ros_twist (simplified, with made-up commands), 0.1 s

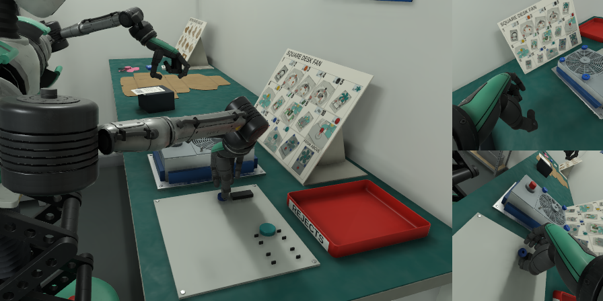R 494 -213 34, -1 0 -100, 7 100 0, 36, tips 15 21 124, 21 72 125, 4 72 125, -13 73 122, -28 74 109. L 465 244 170, -3 -30 -95, -100 10 0, 31, tips 16 -15 107, 16 -78 107, 6 -43 74, -10 -40 66, -22 -39 59. Base. Camera 288 -856 433, 29 86 -42, 95 -31 2

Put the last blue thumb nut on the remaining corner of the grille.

right_twist: {linear: {x: 0.000, y: 0.000, z: -0.051}, angular: {x: 0.00, y: 0.00, z: 0.00}}
right_gripper: {position: 0.036}
right_thumb: {thumb_x: 0.000, thumb_y: 0.000, thumb_z: 0.000}
right_index: {index_x: 0.000, index_y: 0.000, index_z: 0.000}
right_middle: {middle_x: 0.000, middle_y: 0.000, middle_z: 0.000}
right_ring: {ring_x: 0.000, ring_y: 0.000, ring_z: 0.000}
right_little: {little_x: 0.000, little_y: 0.000, little_z: 0.000}
left_twist: {linear: {x: 0.000, y: 0.000, z: 0.000}, angular: {x: 0.00, y: 0.00, z: 0.00}}
left_gripper: {position: 0.030}
left_thumb: {thumb_x: 0.000, thumb_y: 0.000, thumb_z: 0.000}
left_index: {index_x: 0.000, index_y: 0.000, index_z: 0.000}
left_middle: {middle_x: 0.000, middle_y: 0.000, middle_z: 0.000}
left_ring: {ring_x: 0.000, ring_y: 0.000, ring_z: 0.000}
left_little: {little_x: 0.000, little_y: 0.000, little_z: 0.000}
cmd_vel: {linear: {x: 0.000, y: 0.000}, angular: {z: 0.00}}
